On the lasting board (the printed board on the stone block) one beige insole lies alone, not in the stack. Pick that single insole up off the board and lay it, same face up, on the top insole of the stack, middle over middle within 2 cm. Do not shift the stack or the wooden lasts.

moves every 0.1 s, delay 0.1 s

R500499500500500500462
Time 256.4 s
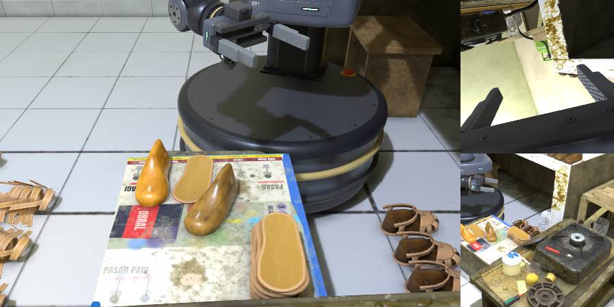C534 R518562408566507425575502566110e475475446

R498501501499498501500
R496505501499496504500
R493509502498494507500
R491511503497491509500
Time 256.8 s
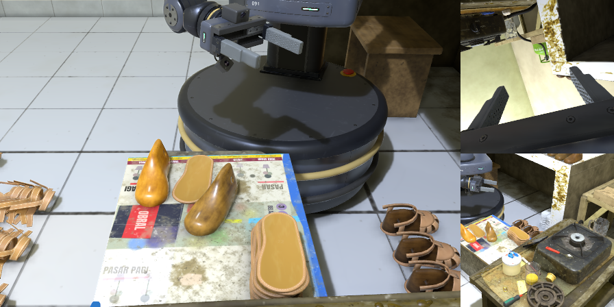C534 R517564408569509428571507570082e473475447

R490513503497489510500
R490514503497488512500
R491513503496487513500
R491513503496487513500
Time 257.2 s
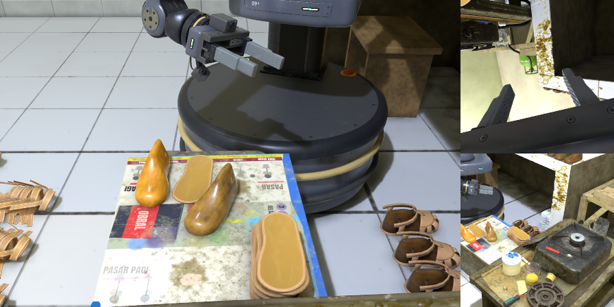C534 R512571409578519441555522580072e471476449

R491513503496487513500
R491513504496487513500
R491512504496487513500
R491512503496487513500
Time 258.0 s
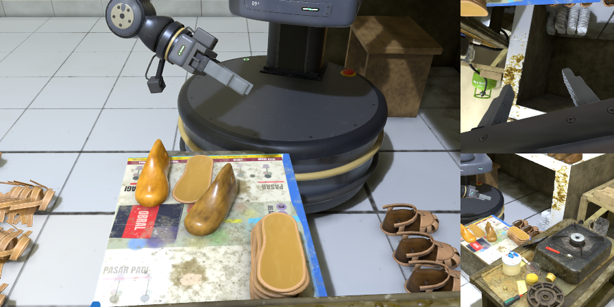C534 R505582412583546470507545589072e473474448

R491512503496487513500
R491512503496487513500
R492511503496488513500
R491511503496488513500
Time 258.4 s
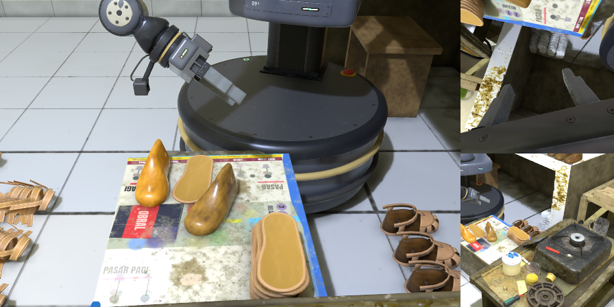C534 R501587413578561483481549585072e475473446

R491512502496487513500
R491512502496487513500
R491512503496487513500
R490512503496487513500
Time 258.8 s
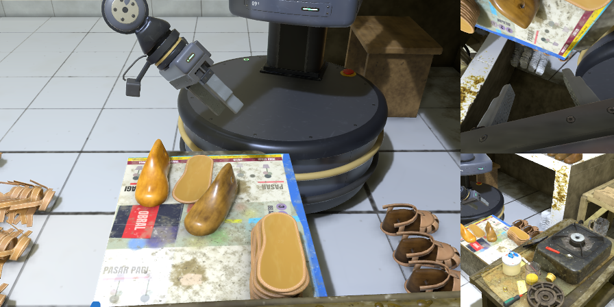C534 R496593414567574493456547576072e478472445

R491512502497487513500
R491512502497487513500
R490513501496487513500
R490513501496487513500
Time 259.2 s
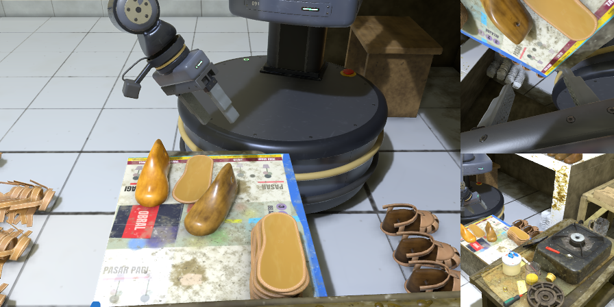C534 R492598415552585501434540563072e482471442

R491513502496487513500
R491513502496487513500
R491514502496487513500
R491514501496487513500
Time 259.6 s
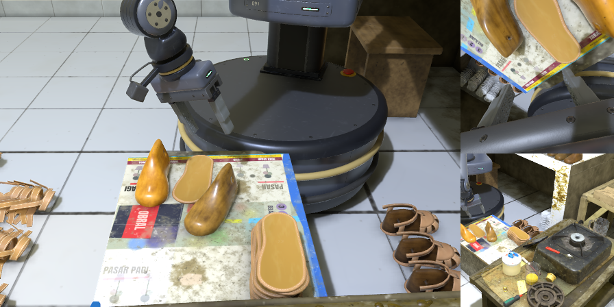C534 R488604416534594504416529546072e485471440

R491515500496487513500
R492516501496487513500
R493517501496488513500
R493517501496488512500
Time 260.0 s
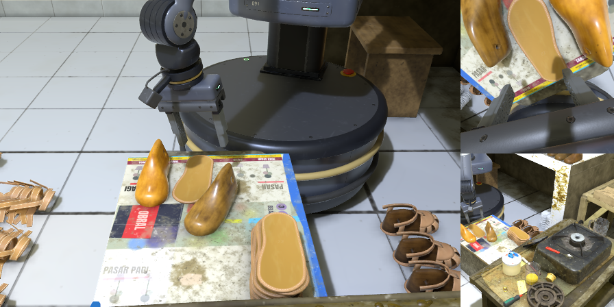C534 R484612416515599503405513528072e489474436

R494515500496490511500
R496512500497492509500
R498510500498494506500
R499509500499496503500
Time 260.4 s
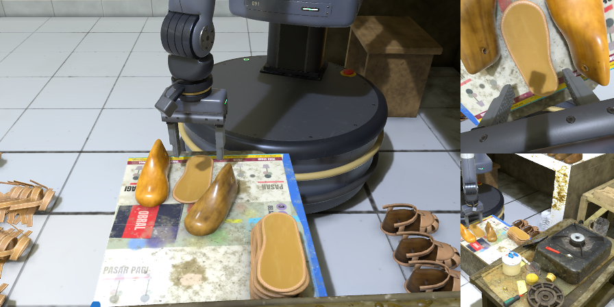C534 R483618415501600500401501514072e491477433

R499506501
hold
hold
hold
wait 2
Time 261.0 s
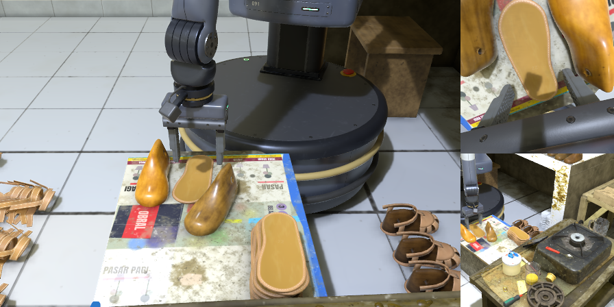C534 R482619416501600500401501513072e491479433

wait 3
R499501500500500501500
R499503500
R499504499
R499504499
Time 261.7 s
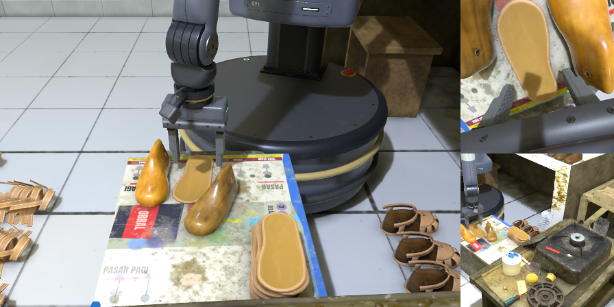C534 R482620415500600500401500513072e491480432

R499504500
R500505500
R500505500
R500504501
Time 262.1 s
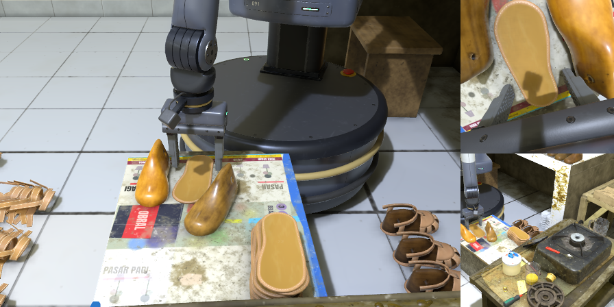C534 R482623415500600500401500513072e491482432

R500504501
R500504500
R500504500
R500503500
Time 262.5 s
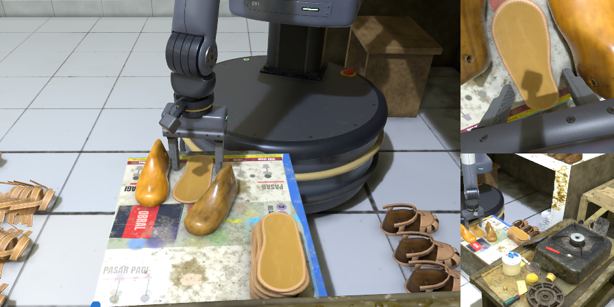C534 R482625415500600500401500513072e490484431

R500499500
hold
hold
R500500501
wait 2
R500499500500500500497
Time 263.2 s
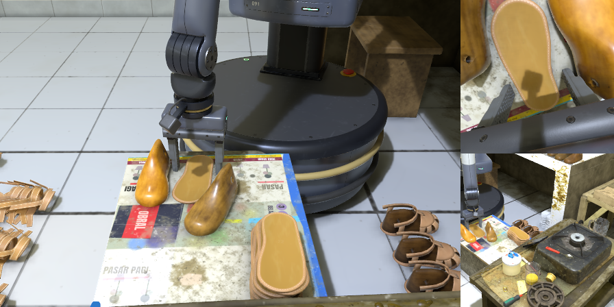C534 R482625415500600500401500513072e490484431

hold
R500499500500500500497
hold
R500499500500500500497
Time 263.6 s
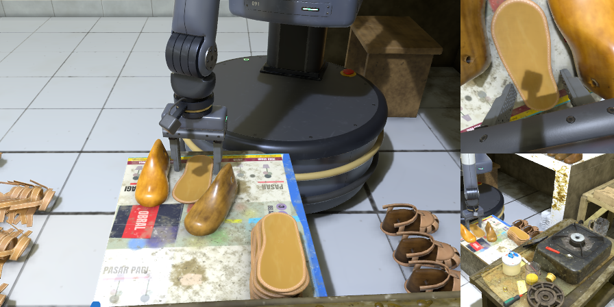C534 R482624415500600500401500513066e490484431

hold
R500499501499500500497
hold
R500500500500500500497
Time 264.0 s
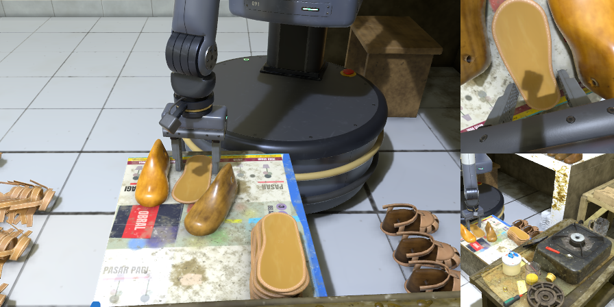C534 R482624415500600500401500513060e490484431

R500500500
hold
hold
R500493500
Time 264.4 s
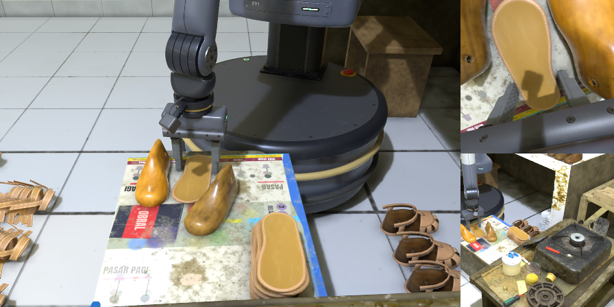C534 R482624415500600500401500513059e490484431

R501485499
R503476496
R506470492
R510466483
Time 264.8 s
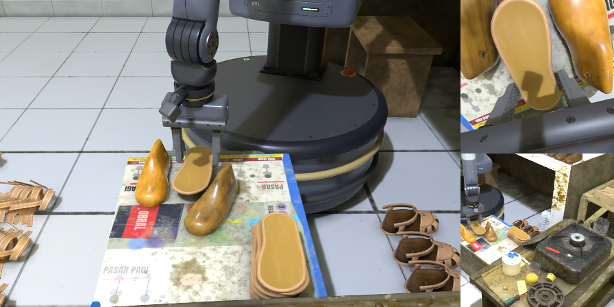C534 R483617414500600500401500513059e492478433

R516465475500499500500
R521468468
R523475464500499500500
R525483461500498500500
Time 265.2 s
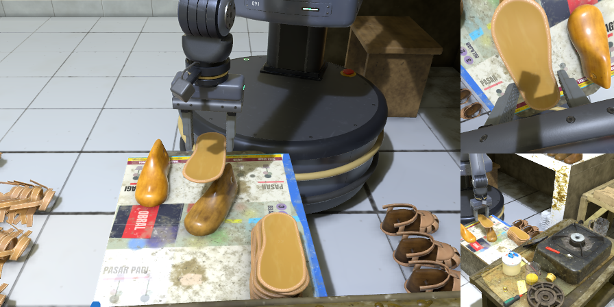C534 R491602400499600500401499512059e503467433

R526489460
R527494459500498499500
R527497458500498499500
R526502459500498500500
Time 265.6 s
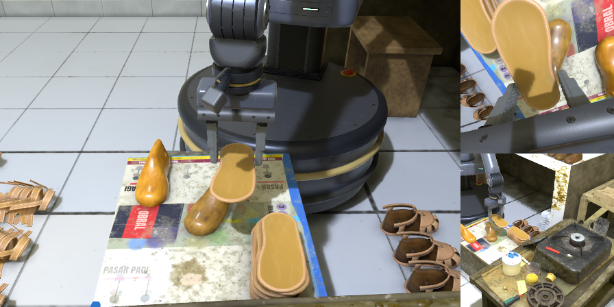C534 R502599382500600501400500509059e512471428

R526507460
R524512463499499500500
R522516467
R516518476
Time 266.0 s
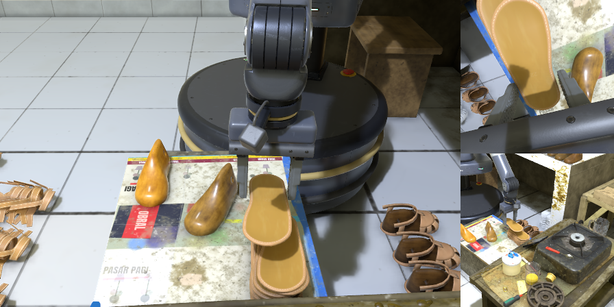C534 R512604365499600501400499507059e520484422

R510519484
R505515492
R502510497
R500504499
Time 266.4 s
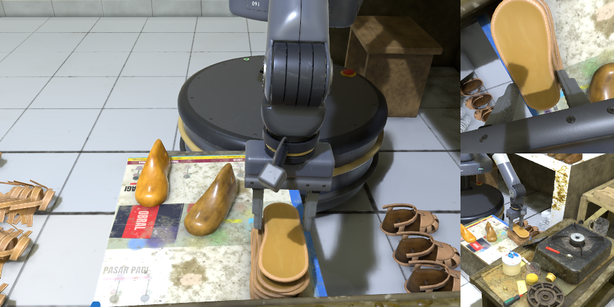C534 R515611360499600500400499507059e521492419

hold
hold
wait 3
R500501501
R500503501
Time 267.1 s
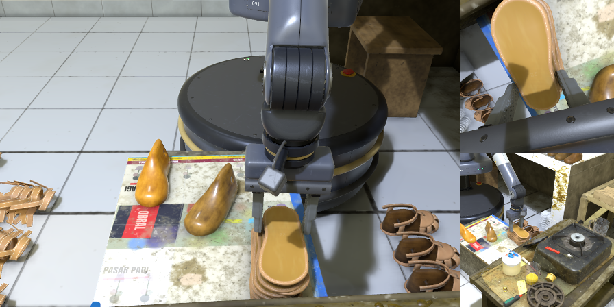C534 R515611360499600500400499507059e521493419

R499504501
R499503500
R500503500
R500503501
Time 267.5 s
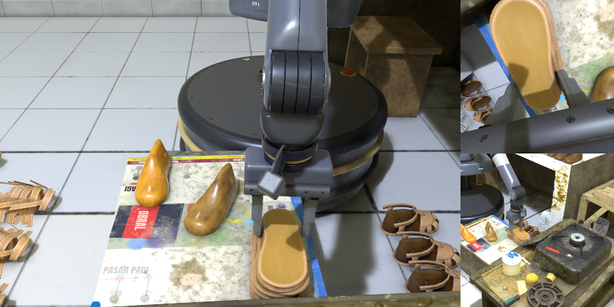C534 R515613360499600500400499507059e521494419

R500499501
hold
hold
hold
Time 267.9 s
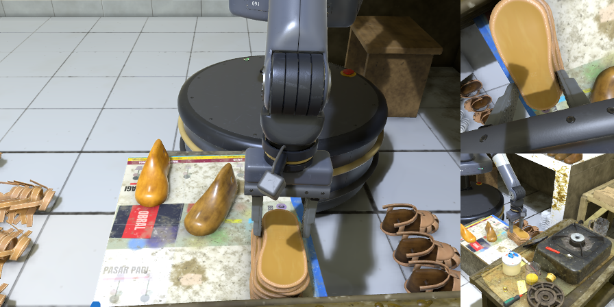C534 R515613360499600500400499507059e521494419

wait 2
R500499501500499500520
hold
R500498500
hold
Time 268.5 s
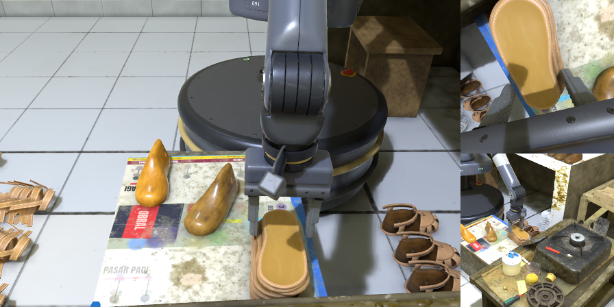C534 R515613361499600500400499507078e521494419

R500496500
R500491501
R500483502498500500500
R500475503494500500500
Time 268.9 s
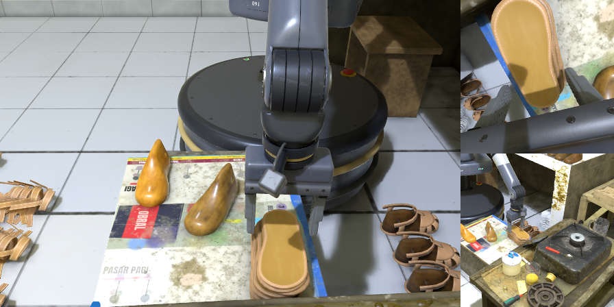C534 R515610361499600500400499507079e521490420

R500470507490500500500
R500468512486501501500
R501470516484501502500
R501475519485500502500
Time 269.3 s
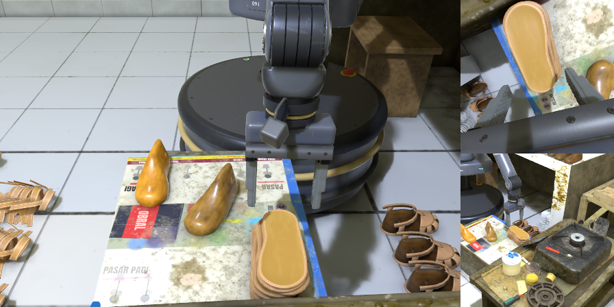C534 R515598364498598483400499507079e522471427

R501481519488500501500
R501485517492500500500
R501489513495500500500
R500495507
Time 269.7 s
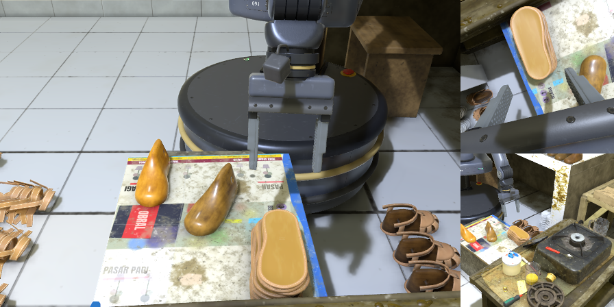C534 R516590372496594467400499507079e522461433

R500499502499500500500
hold
hold
hold
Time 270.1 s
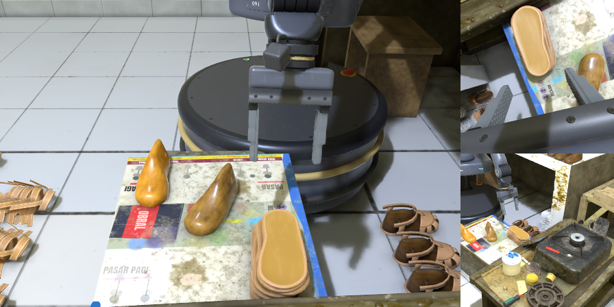C534 R516590373496594466400499507079e522461433

hold
hold
hold
hold
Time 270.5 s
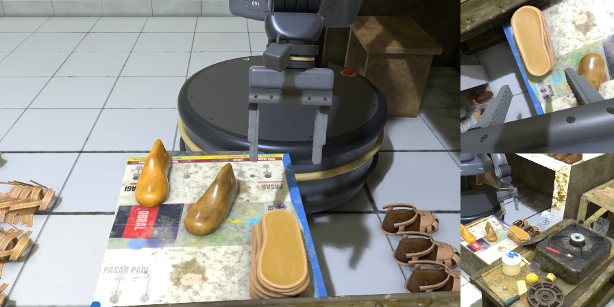C534 R516590373496594466400499507079e522461433

hold
hold
hold
hold
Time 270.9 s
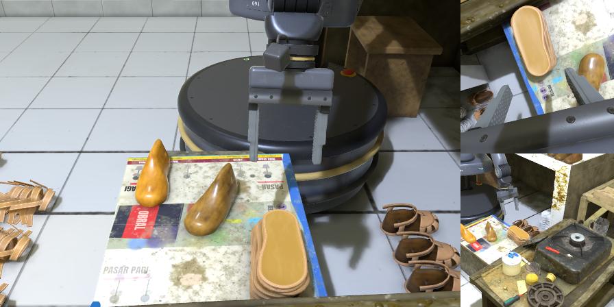C534 R516590373496594466400499507079e522461433

done
